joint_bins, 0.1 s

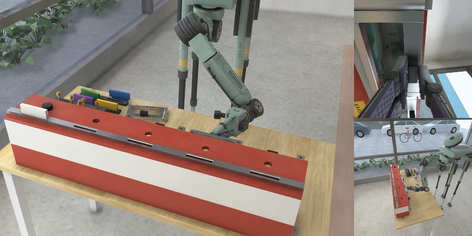R joints 2 114 -134 105 -156 105 -132, 853 191 934, 94 -32 13, -14 1 99, 13. Torso joints 608. Base. Camera 1853 359 1679, -79 -24 -56, -30 95 2

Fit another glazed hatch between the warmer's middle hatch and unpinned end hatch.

130 130 131 128 133 121 124 0 128 128 128 128
